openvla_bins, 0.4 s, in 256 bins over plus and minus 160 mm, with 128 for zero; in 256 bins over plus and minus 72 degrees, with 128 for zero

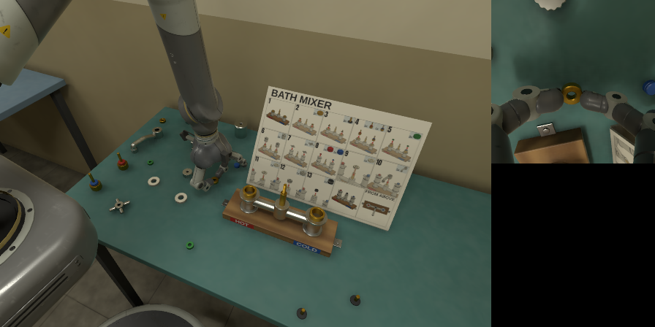R -93 49 854, 4 67 74, 61 -60 51, 16, tips 0 -22 158, 30 104 172, 0 17 160, -30 104 172. Camera 661, 1 -71 -70

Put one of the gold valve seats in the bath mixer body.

140 127 85 129 102 103 2 128 128 128 128 124 130 128 128 128 128 124 129
